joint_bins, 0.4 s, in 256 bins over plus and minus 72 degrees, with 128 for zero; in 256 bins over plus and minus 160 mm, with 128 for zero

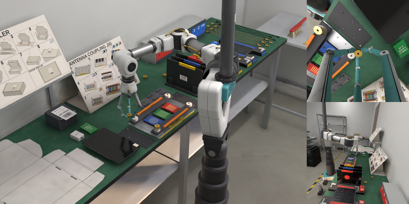R joints 86 42 -88 103 -95 89 -118, 483 -106 77, 0 0 -100, 100 -1 0, 21, tips 0 -16 200, 14 9 200, -16 9 200. Torso joints 337. Base. Camera -358 1534 1368, 33 -77 -55, -92 -40 0

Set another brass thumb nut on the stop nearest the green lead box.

127 134 127 131 127 127 95 9 128 128 128 128 128 128 128 128 128 128 128 128 128
